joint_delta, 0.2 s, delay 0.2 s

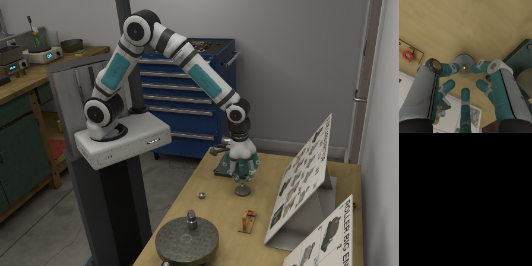R joints -39 28 108 0 41 -69, 464 327 74, 2 3 -100, -31 95 2, 44, tips 0 -30 147, 29 -9 146, 17 24 146, -18 24 147, -28 -9 146. Torso joints 675. Base. Camera 1330 -375 831, -75 47 -46, 56 83 -7

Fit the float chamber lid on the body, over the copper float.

R504518477497526476499t500500500i500500500m499500500r500500500l500500500
